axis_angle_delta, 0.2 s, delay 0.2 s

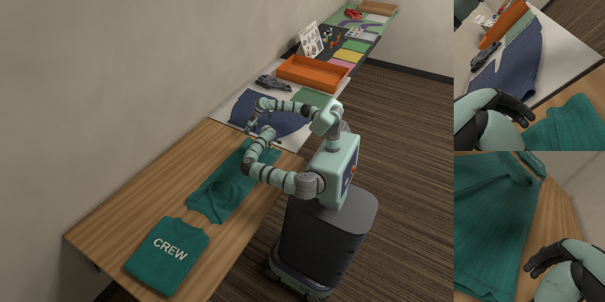R 619 -214 78, 0 0 -100, 28 96 0, 45, tips 12 10 105, 18 68 105, 3 69 105. L 451 -165 78, 0 0 -100, -29 96 0, 45, tips 13 -11 104, 18 -68 105, 4 -68 105. Base. Camera -93 1117 1302, 41 -61 -68, -83 -56 0

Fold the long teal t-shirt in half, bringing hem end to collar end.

right position: -0.4 0.5 -0.5; rotation: 0.03 0.01 1.00 7.3; gripper: 4.5; thumb: 0.0 -0.1 0.0; index: 0.0 0.1 0.0; middle: 0.0 0.0 0.0
left position: -2.8 -4.1 -0.5; rotation: -0.01 0.01 -1.00 7.3; gripper: 4.4; thumb: 0.0 0.0 0.0; index: 0.0 -0.1 0.0; middle: 0.0 -0.1 0.0
base: 0.0 0.0 0.0
